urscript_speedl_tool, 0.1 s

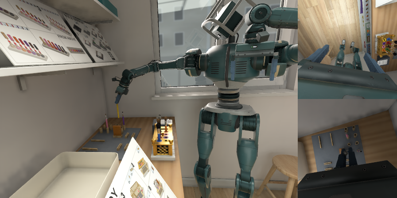R -241 268 1051, -46 88 7, 16 0 99, 9. L 377 85 579, 0 100 0, -84 0 54, 110. Base. Camera 517, -2 24 97, 100 6 0

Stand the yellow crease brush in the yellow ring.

speedl(in_tool([-0.150, -0.101, -0.148, 0.00, 0.00, 0.00]), a=5) # right
rq_move(255) # right
speedl(in_tool([0.000, 0.000, 0.000, 0.00, 0.00, 0.00]), a=5) # left
rq_move(0) # left
set_base([0.000, 0.000, 0.00])
